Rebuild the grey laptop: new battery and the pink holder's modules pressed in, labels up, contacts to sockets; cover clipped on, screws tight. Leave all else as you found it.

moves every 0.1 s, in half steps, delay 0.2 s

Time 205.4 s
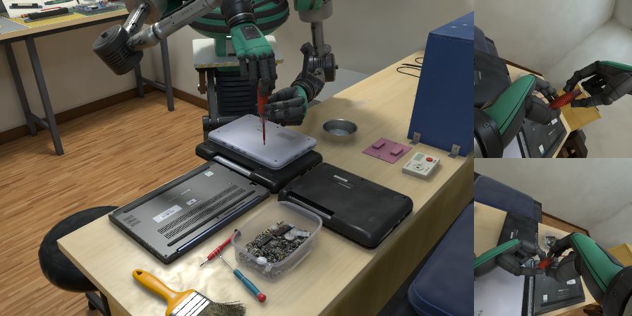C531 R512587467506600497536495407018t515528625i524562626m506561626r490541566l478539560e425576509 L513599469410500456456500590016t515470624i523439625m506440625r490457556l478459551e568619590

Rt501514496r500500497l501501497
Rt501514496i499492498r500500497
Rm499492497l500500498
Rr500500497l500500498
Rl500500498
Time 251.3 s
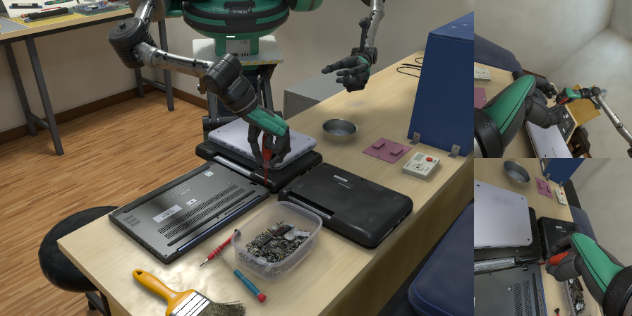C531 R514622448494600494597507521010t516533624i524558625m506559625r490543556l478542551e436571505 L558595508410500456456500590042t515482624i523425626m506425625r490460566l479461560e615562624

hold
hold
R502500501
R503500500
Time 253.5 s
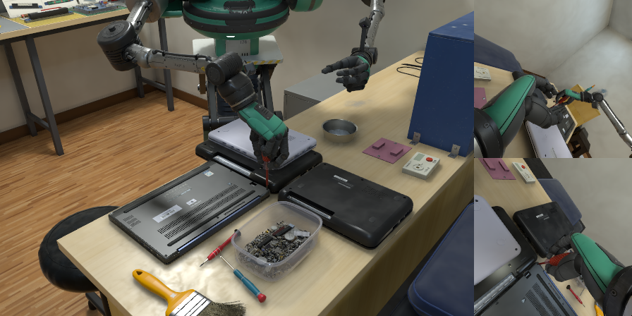C531 R514622448492600499589507454010t516534624i524558625m506558624r490543556l478542551e428573507 L558594509410500456456500590042t515482624i523425626m506425625r490460566l479461560e615562624

R497506500500566503500
R497506500500552503500
R499504502500530500500
R500504500500512500500
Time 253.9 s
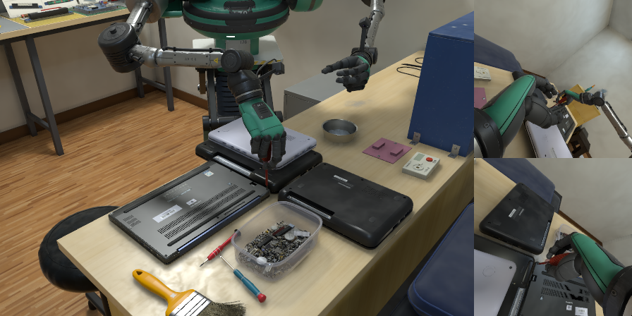C531 R514622448492600503554506416010t516534624i524558625m506558624r490543556l478542551e428574507 L558594509410500456456500590042t515482624i523425626m506425625r490460566l479461560e615562624

hold
hold
R499504502500502503500
R499504502500516503500
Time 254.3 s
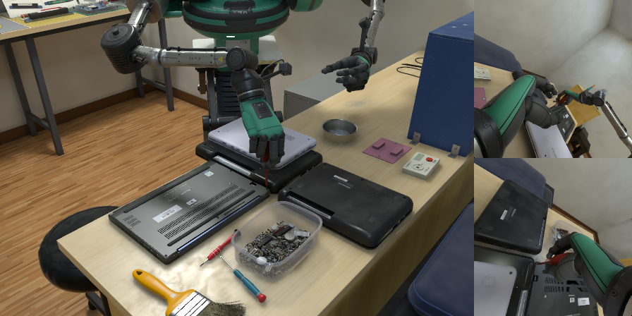C531 R514622448493600503546506412009t516533624i524558625m506558624r490543556l478542551e430575507 L558594509410500456456500590042t515482624i523425626m506425625r490460566l479461560e615562624

R500506500502534501500
R500504500500552500500
R499504502500568500500
R499506502502586501500
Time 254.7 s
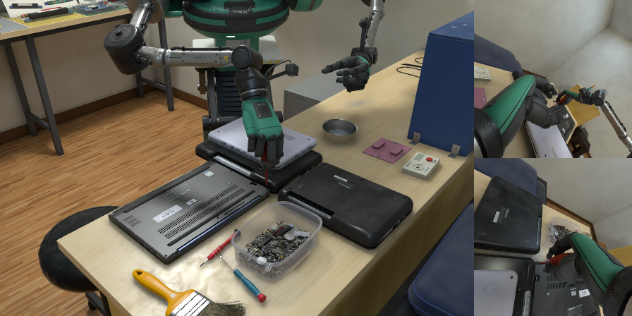C531 R514622448493600505531506405009t516533624i524558625m506558624r490543556l478542551e432575507 L558594509410500456456500590042t515482624i523425626m506425625r490460566l479461560e615562624

R500504500500600503500
R502504501500604503500
R500504503499600502500
R500506503499584502500
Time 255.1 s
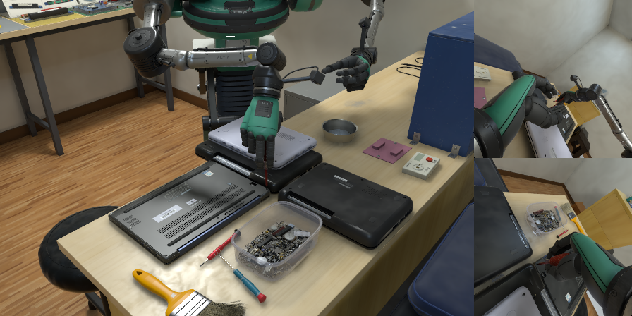C531 R514622448497600508468506405009t516533624i524558625m506558624r490543556l478542551e444577507 L558594509410500456456500590042t515482624i523425626m506425625r490460566l479461560e615562624

R500504503500566503500
R500504503502540501500
hold
hold
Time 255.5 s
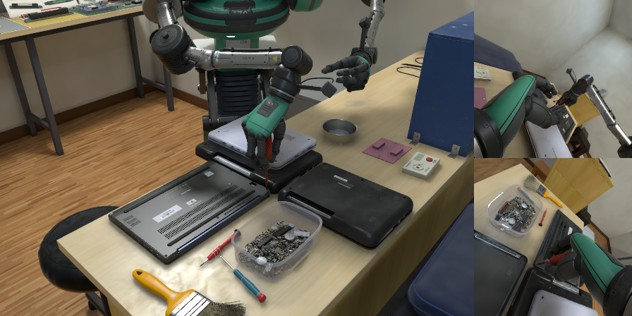C531 R514622448501600507423506436009t516533624i524558625m506558624r490543556l478542551e461577508 L558594509410500456456500590042t515482624i523425626m506425625r490460566l479461560e615562624

R499496502e498492496
R502490501502492501500e489484491
R501490498502456501500e453490485
R498494499502416501500e417500485
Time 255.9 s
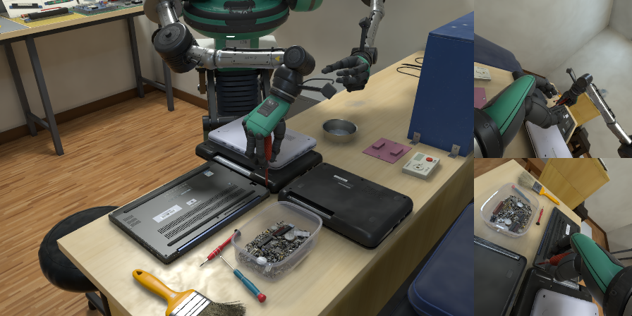C531 R514622449501600508422506438010t516533624i524558625m506558625r490543556l478542551e462576508 L558594509410500456456500590042t515482624i523425626m506425625r490460566l479461560e615562624

R497498500502396501500
R499498502503390500500t499515495
R500500503503390500500
R500500503502390501500
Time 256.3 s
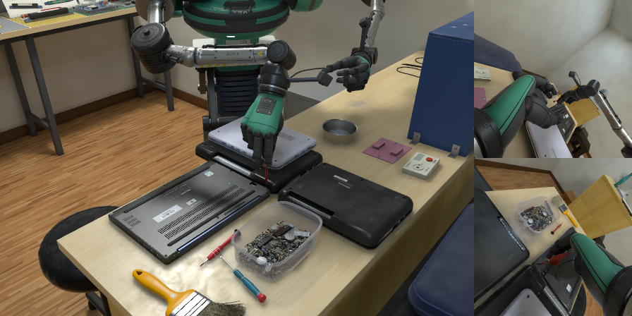C531 R514621448495600508470506405010t516533624i524558625m506558625r490543556l478542551e449575506 L558594508410500456456500590042t515482624i523425626m506425625r490460566l479461560e615562624

R502498501500390500500
R502498501501390498500
R500498503501390498500
R499496502500390500500
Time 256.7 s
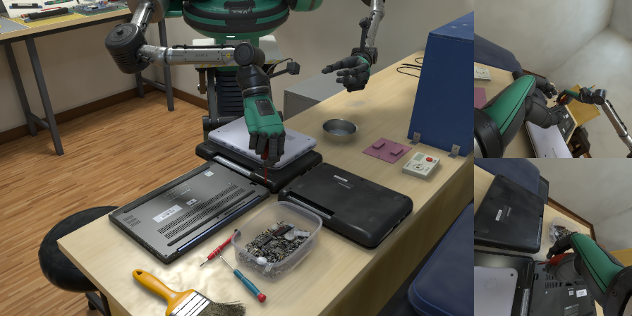C531 R514621448489599503547508412010t516533624i524558625m506558625r490543556l478542551e433575507 L558595508410500456456500590042t515482624i523425626m506425625r490460566l479461560e615562624

R500496500500392500500
R501498498500394500500
R502500501500392500500
R500498503500396497500
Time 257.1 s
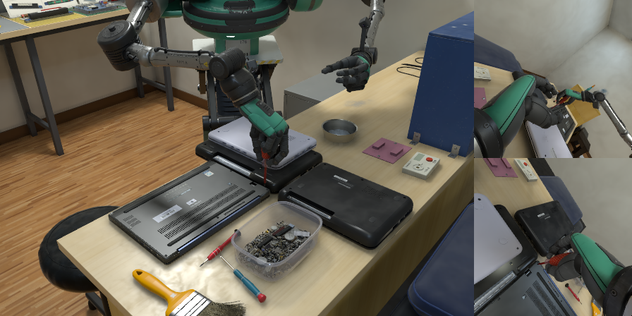C531 R514621448488599495595510471010t516533624i524558625m506558625r490543556l478542551e429573507 L558594508410500456456500590042t515482624i523425626m506425625r490460566l479461560e615562624

R502498501500430497500
hold
R500498500500494500500
R497498500
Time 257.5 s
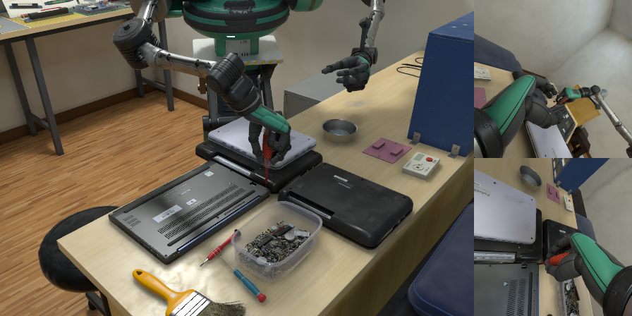C531 R514621449494599490595509530010t516533624i524558625m506558625r490543556l478542551e439571504 L558595508410500456456500590042t515482624i523425626m506425625r490460566l479461560e615562624

hold
hold
R503500500
hold
R501502498
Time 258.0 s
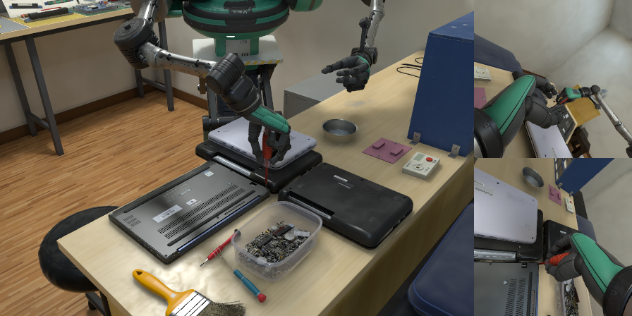C531 R514621449494599490595509531010t516533624i524558625m506558625r490543556l478542551e439571504 L558595508410500456456500590042t515482624i523425626m506425625r490460566l479461560e615562624

R501506498
hold
hold
hold
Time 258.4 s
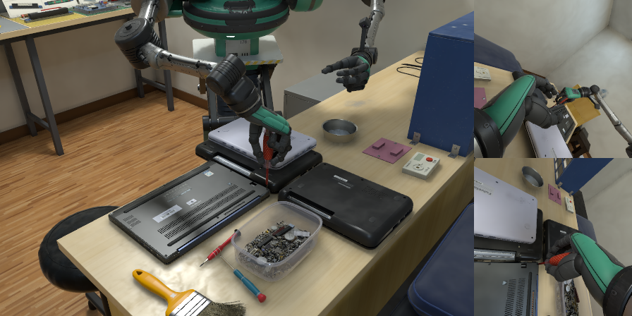C531 R514622448494599490595509530010t516533624i524558625m506558625r490543556l478542551e440571504 L558595508410500456456500590042t515482624i523425626m506425625r490460566l479461560e615562624

R499500502500506500500
R500502500500520500500
R500502500500534500500
R498504499500546500500
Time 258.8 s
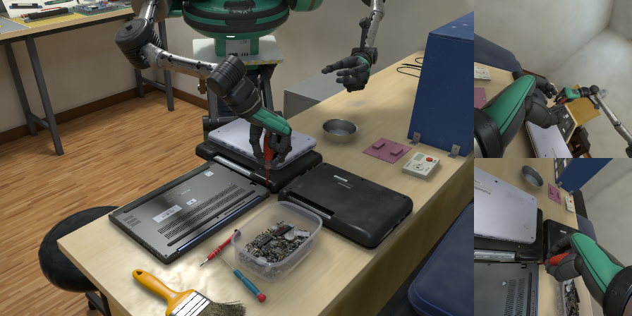C531 R514622448494599490595509529010t516533624i524558625m506558625r490543556l478542551e440572504 L558595508410500456456500590042t515482624i523425626m506425625r490460566l479461560e615562624

R498506499500558500500
R498506499500570500500
R498506499500580500500
R498504499500584500500
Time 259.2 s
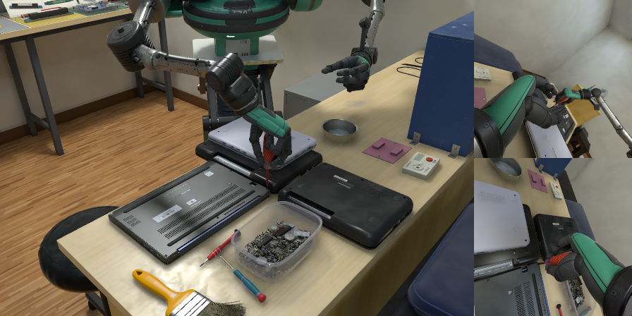C531 R514622448491599492600509497009t516534624i524558625m506558625r490543556l478542551e434574506 L558594509410500456456500590042t515482624i523425626m506425625r490460566l479461560e615562624

R498504499502584501500
R498506499502582501500
R498506499499574502500
R498504499499560502500
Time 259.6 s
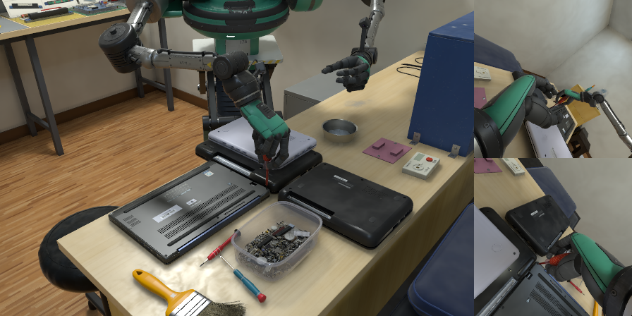C531 R514622448488599499581509442010t516533624i524558625m506558625r490543556l478542551e429575507 L558595509410500456456500590042t515482624i523425626m506425625r490460566l479461560e615562624

R498504499499542502500
R500504500502522501500
hold
hold
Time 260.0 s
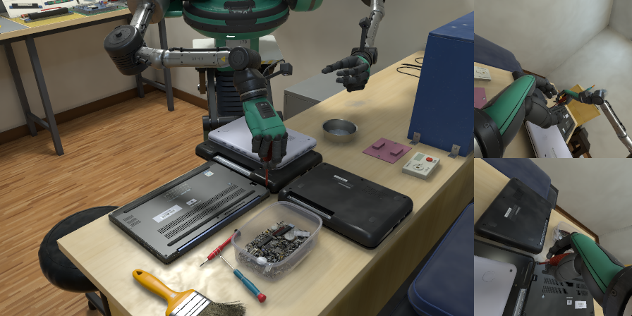C531 R514622448489599503549508413009t516533624i524558625m506558624r490543556l478542551e432576507 L558594509410500456456500590042t515482624i523425626m506425625r490460566l479461560e615562624

R497502500
R497500500
R500500500
R501500498
hold
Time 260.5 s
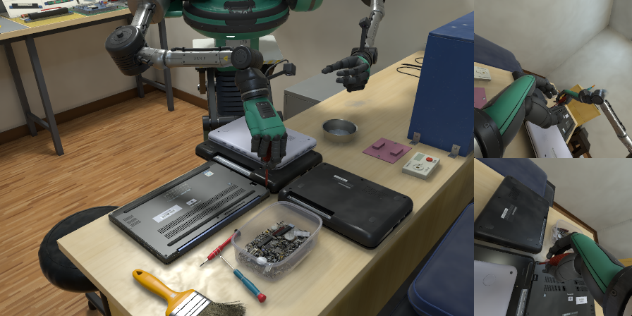C531 R514622448489599504546509412009t516533624i524558625m506558625r490543556l478542551e433576507 L558595508410500456456500590042t515482624i523425626m506425625r490460566l479461560e615562624

R500502500
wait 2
R500500500
R500498500
R503498500
R504498498
R504500498
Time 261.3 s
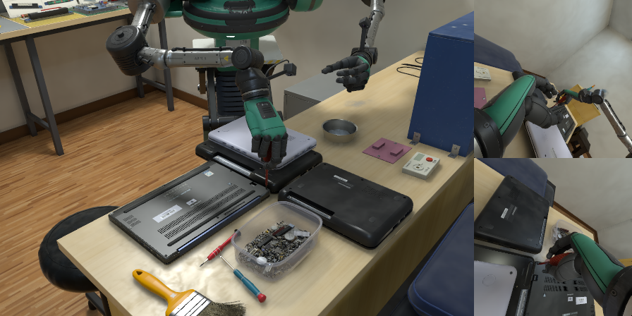C531 R514622448489599504546509412010t516533624i524558625m506558625r490543556l478542551e433576507 L558595508410500456456500590042t515482624i523425626m506425625r490460566l479461560e615562624

R501502498
R500502500
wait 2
R500500500
R500498500
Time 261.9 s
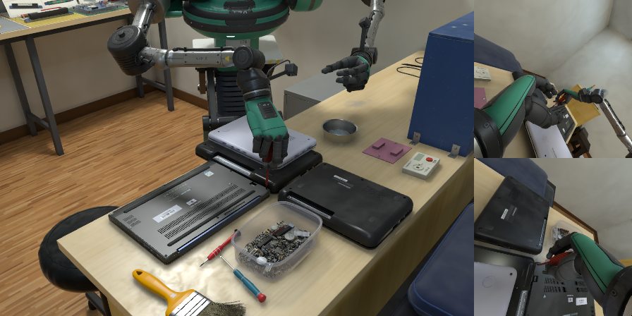C531 R515622447488599504546509412009t516533624i524558625m506558625r490543556l478542551e434576507 L558595509410500456456500590042t515482624i523425626m506425625r490460566l479461560e615562624

R503498500
hold
R503500500
R501502498
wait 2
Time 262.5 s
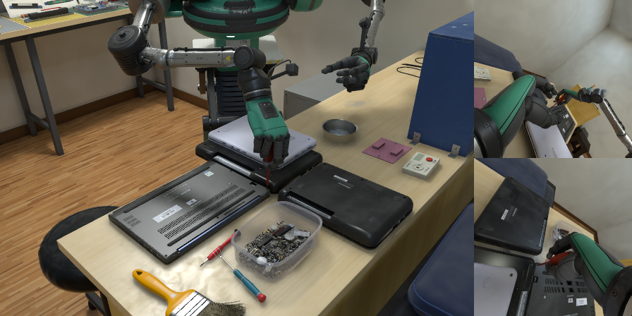C531 R515622447489599504546509412010t516533624i524558625m506558625r490543556l478542551e434576507 L558594508410500456456500590042t515482624i523425626m506425625r490460566l479461560e615562624

hold
hold
R500500500
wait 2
R500502500500508500500
R500502500500524500500
R500504497500544500500
R500504497500560500500
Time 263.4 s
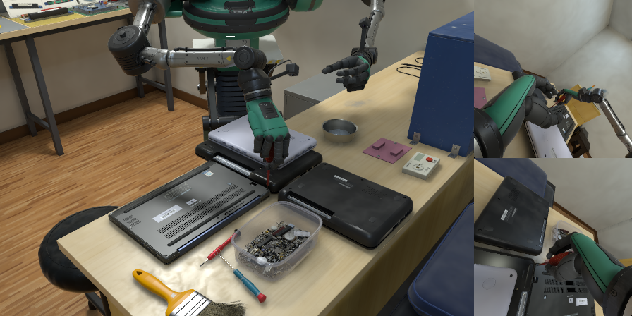C531 R516622447489599504544509411009t516533624i524558625m506558625r490543556l478542551e435576507 L558594508410500456456500590042t515482624i523425626m506425625r490460566l479461560e615562624

R498504499500578500500
R497504497500594500500
R497504497500602500500
R498502499500602500500
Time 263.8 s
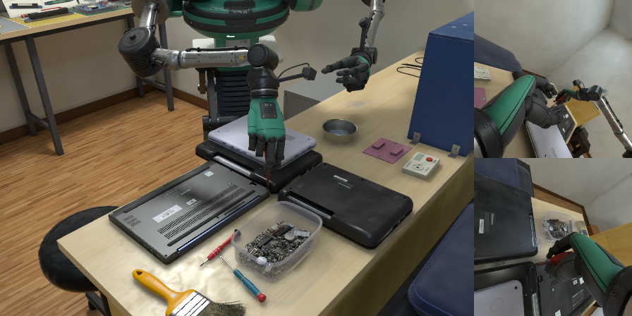C531 R515622447492599509505509401009t515533624i524558625m506558625r490543556l478542551e442577507 L558594509410500456456500590042t515482624i523425626m506425625r490460566l479461560e615562624

R499502502500592500500
R499502502502576501500
R499502502502554501500
R499502502499526502500
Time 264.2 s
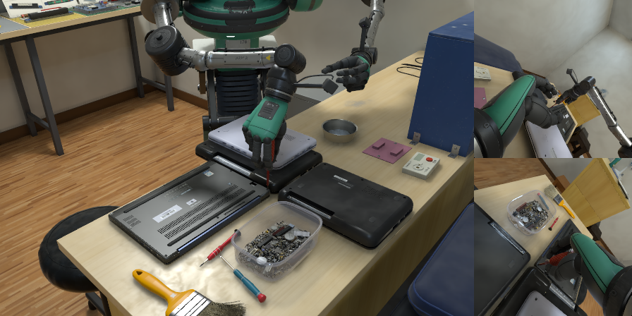C531 R515622447500599512439509421010t515533624i524558625m506558625r490543556l478542551e459577508 L558595509410500456456500590042t515482624i523425626m506425625r490460566l479461560e615562624

hold
hold
R500496500
R502490501500494500500e489486491
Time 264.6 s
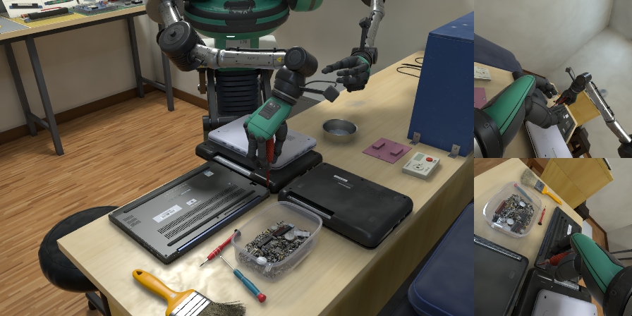C531 R515622447502599511422508438010t515533624i524558625m506558625r490543556l478542551e466575509 L558594509410500456456500590042t515482624i523425626m506425625r490460566l479461560e615562624

R503490500500456500500e446482477
R503494503498416499500e409492476
R501500506498396499500
R501498506500390497500
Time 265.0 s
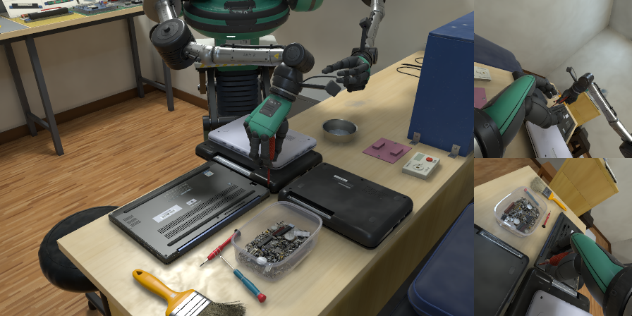C531 R515621447499599511436508423010t515533624i524558625m506558625r490543556l478542551e461573507 L559595508410500456456500590042t515482624i523425626m506425625r490460566l479461560e615562624

R501500506500388497500
R501498506500390497500
R501498506500390497500
R499498504500390497500
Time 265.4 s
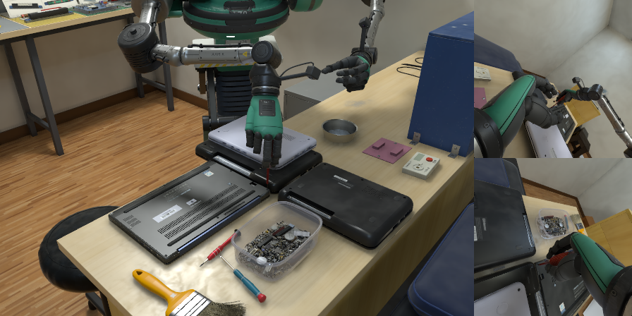C531 R515621448493599508510508401010t515533624i524558625m506558625r490543556l478542551e441574505 L558594508410500456456500590042t515482624i523425626m506425625r490460566l479461560e615562624

R497498503499392494500
R497496500499394494500
R497498500501394496500
R498496499501396496500
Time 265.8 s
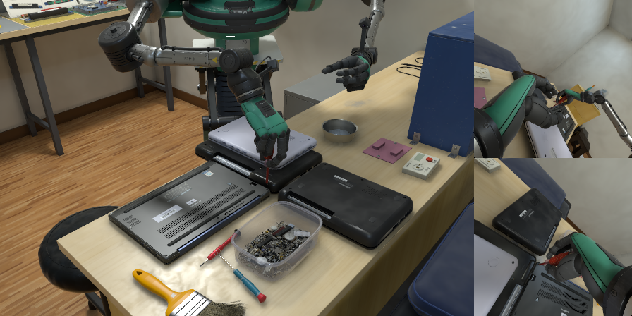C531 R515621449490600501577508437010t515533624i524558625m506558625r490543556l478542551e429574507 L558594508410500456456500590042t515482624i523425626m506425625r490460566l479461560e615562624

R500498500501394496500
R500498497501394496500
R501498498501426496500
R502498501501468498500
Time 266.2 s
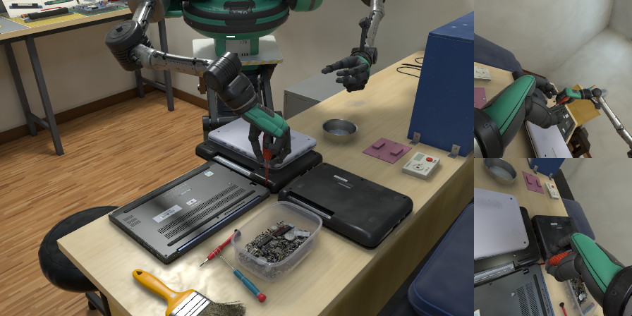C531 R514622448493600496599507508010t515533624i524558625m506558625r490543556l478542551e434573506 L558594508410500456456500590042t515482624i523425626m506425625r490460566l479461560e615562624

hold
hold
R500500497
R499500494
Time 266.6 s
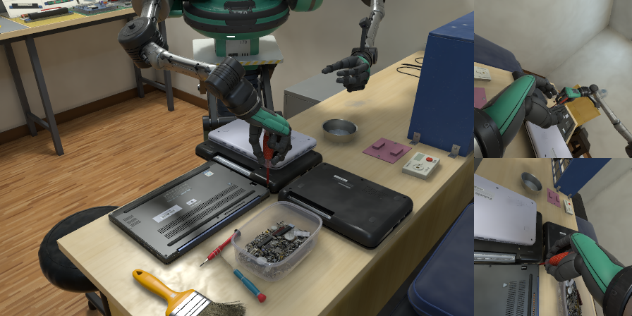C531 R514621448496600495595506531010t515533624i524558625m506558625r490543556l478542551e442571504 L558594508410500456456500590042t515482624i523425626m506425625r490460566l479461560e615562624

R498502496
R498504499
hold
hold
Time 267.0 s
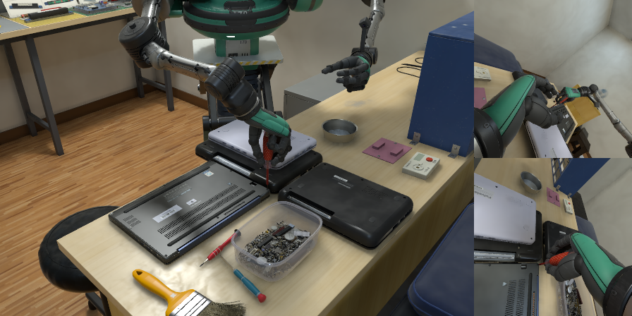C531 R514622448496600495595506531010t515533624i524558625m506558625r490543556l478542551e443570504 L558595508410500456456500590042t515482624i523425626m506425625r490460566l479461560e615562624

R500500500
hold
R500500500500502500500
R500502500500514500500
R500502500500528500500
R500504500500542500500
R500506500500552500500
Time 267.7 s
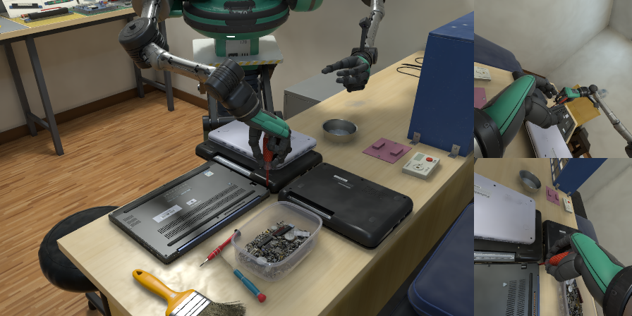C531 R514622448495600495596506527010t515533624i524558625m506558625r490543556l478542551e442571504 L558595508410500456456500590042t515482624i523425626m506425625r490460566l479461560e615562624

R497506500500566500500
R497506500502576501500
R497504500502582501500
R499504502500586500500
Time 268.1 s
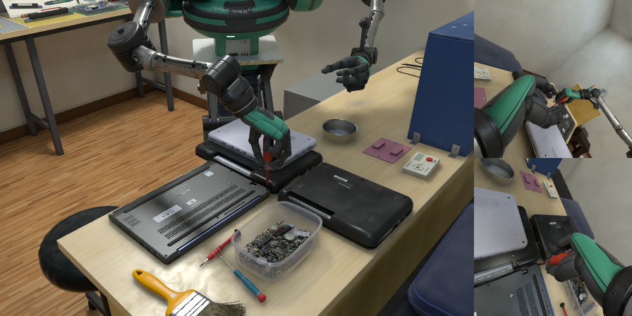C531 R514622447494600497599506490009t515533624i524558625m506558625r490543556l478542551e433574506 L558594509410500456456500590042t515482624i523425626m506425625r490460566l479461560e615562624

R499506502500584500500
R499506502500578500500
R498504499502566501500
R498504499502552501500
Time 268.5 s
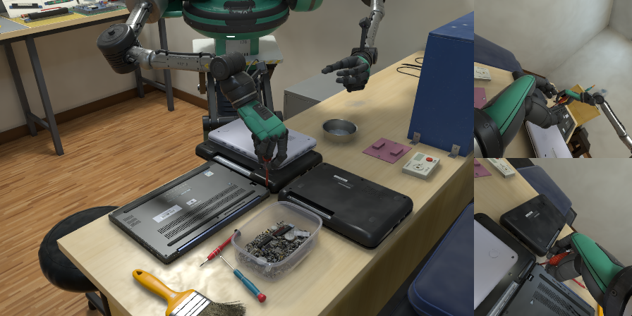C531 R514622448493600501576506435010t515533624i524558625m506558625r490543556l478542551e428575508 L558594509410500456456500590042t515482624i523425626m506425625r490460566l479461560e615562624

R499506502500530503500
hold
R499504502
hold
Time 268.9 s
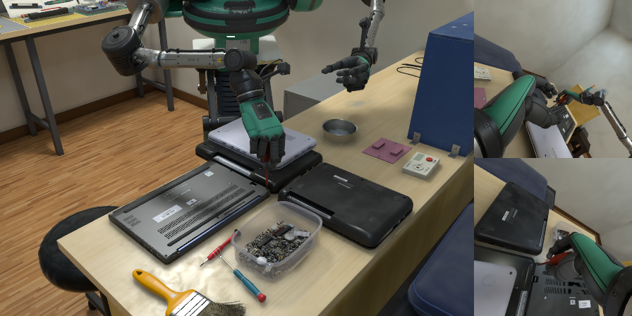C531 R514622447494600504547506412010t515533624i524558625m506558625r490543556l478542551e430577508 L558595509410500456456500590042t515482624i523425626m506425625r490460566l479461560e615562624

R498506499502502501500
R500506500502516501500
R499504502502534501500
R499504502502554501500
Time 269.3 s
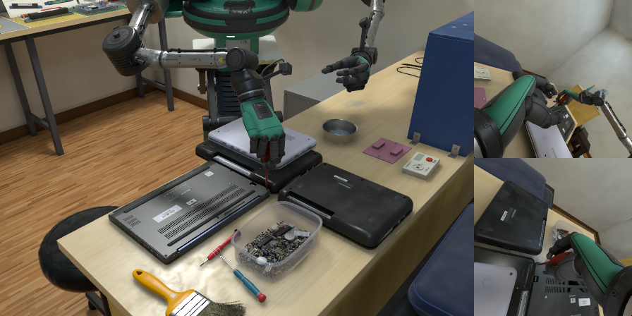C531 R514622447494600504545506411009t515533624i524558625m506558624r490543556l478542551e430577508 L558594509410500456456500590042t515482624i523425626m506425625r490460566l479461560e615562624

R500506500500570500500
R502506501500586503500
R500504503500598503500
R500504503502602501500
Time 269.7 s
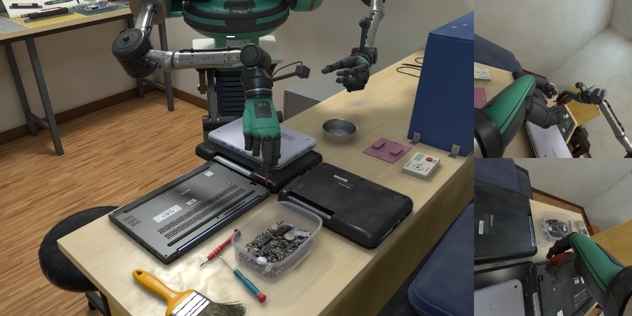C531 R514622448497600506505506400009t515533624i524558625m506558624r490543556l478542551e436578508 L558594509410500456456500590042t515482624i523425626m506425625r490460566l479461560e615562624

R500504500502600501500
R500504503502586501500
R500504503500566503500
R500504503500540503500
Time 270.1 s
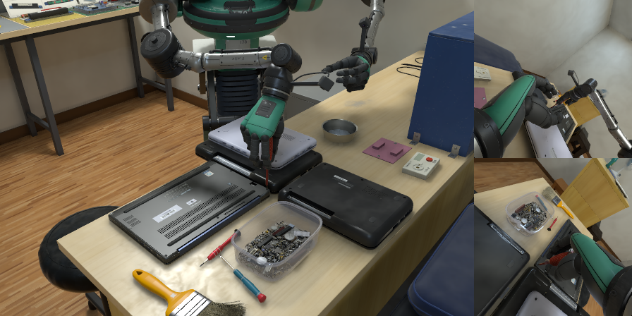C531 R514622448501600507438507422010t515533624i524558625m506558624r490543556l478542551e454579508 L558594509410500456456500590042t515482624i523425626m506425625r490460566l479461560e615562624

hold
hold
hold
R499498502e495492496
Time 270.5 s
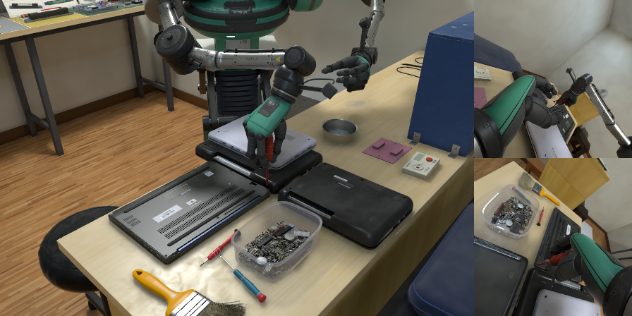C531 R514622448502600506421505439010t515533624i524558625m506558624r490543556l478542551e463577509 L558594509410500456456500590042t515482624i523425626m506425625r490460566l479461560e615562624

R499490502501492498500e486488489
R500490500501456498500e450494485
R500496500500416500500e416504486
R499500502500394500500
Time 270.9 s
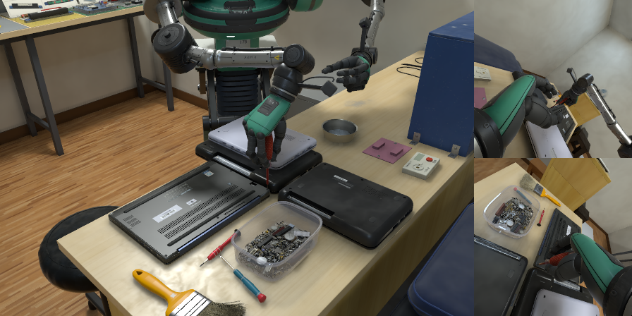C531 R515621448502600507425506434010t515533624i524558625m506558625r490543556l478542551e462576508 L558595508410500456456500590042t515482624i523425626m506425625r490460566l479461560e615562624

R497500503501390498500m500490495
R499498502501390498500
R499498502500390500500
R499498502500390500500
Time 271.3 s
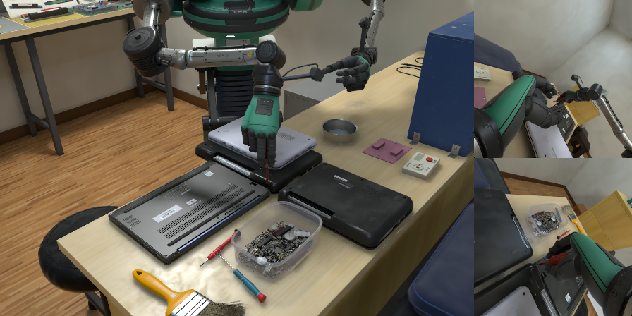C531 R514621448497600507489507401010t515533624i524558625m506558625r490543556l478542551e443577507 L558594509410500456456500590042t515482624i523425626m506425625r490460566l479461560e615562624

R500498500501390498500
R500498500500392497500
R498496499500394497500
R498496499500394497500
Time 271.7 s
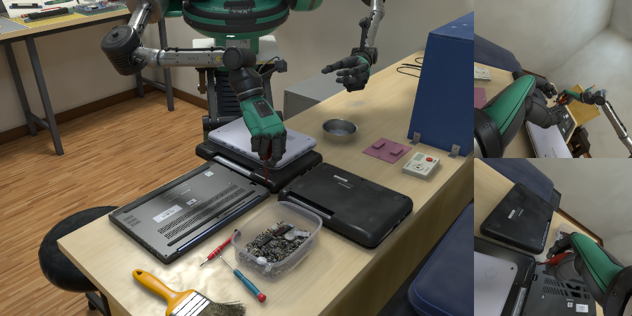C531 R514621448492600504563508423010t515533624i524558625m506558625r490543556l478542551e430576508 L558594509410500456456500590042t515482624i523425626m506425625r490460566l479461560e615562624

R500498497500394497500
R500500497501394498500
R501498498501394498500
R502496501500426497500
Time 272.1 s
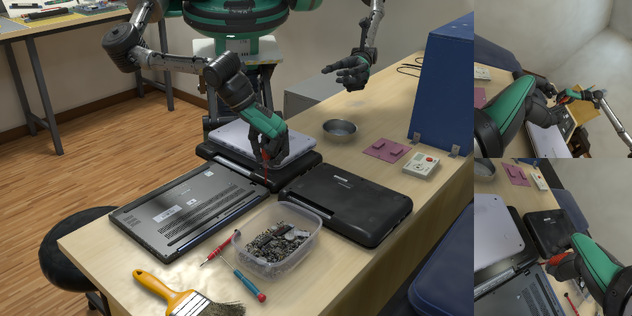C531 R514622448492600497599507488010t515533624i524558625m506558625r490543556l478542551e431574507 L558594508410500456456500590042t515482624i523425626m506425625r490460566l479461560e615562624

R502498501500468497500
R499500502500494500500
hold
hold
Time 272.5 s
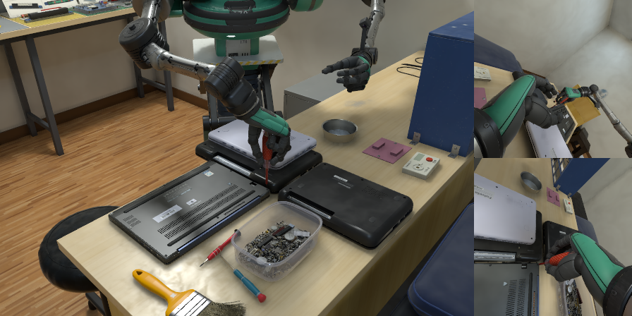C531 R514621448496600495595506531010t515533624i524558625m506558625r490543556l478542551e443571504 L558595508410500456456500590042t515482624i523425626m506425625r490460566l479461560e615562624

R501500498
R503502497
R501502498
R500504500
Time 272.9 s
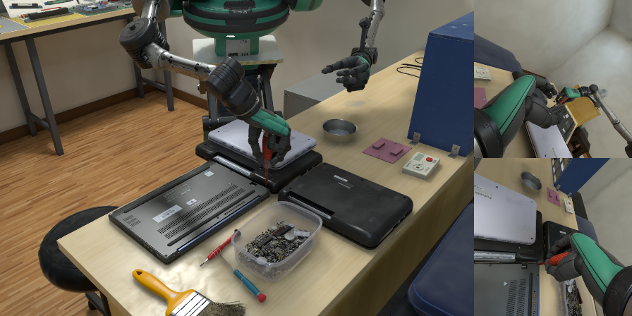C531 R514622448495600495595506531010t515533624i524558625m506558625r490543556l478542551e443571504 L558595508410500456456500590042t515482624i523425626m506425625r490460566l479461560e615562624

R500504500
hold
hold
hold
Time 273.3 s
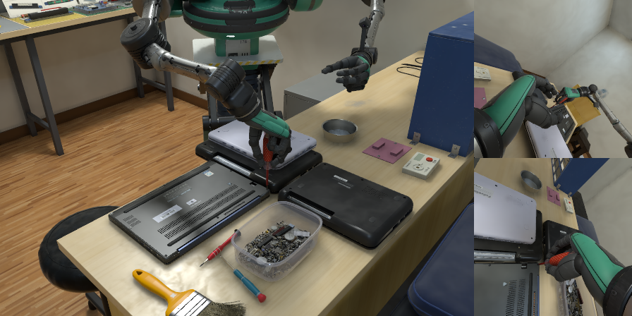C531 R514622448495600495595506530010t515533624i524558625m506558624r490543556l478542551e444571504 L558595508410500456456500590042t515482624i523425626m506425625r490460566l479461560e615562624

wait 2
R501500498500508500500
R501502498500520500500
R500504497500534500500
R498506499500546500500
R498506499500560500500
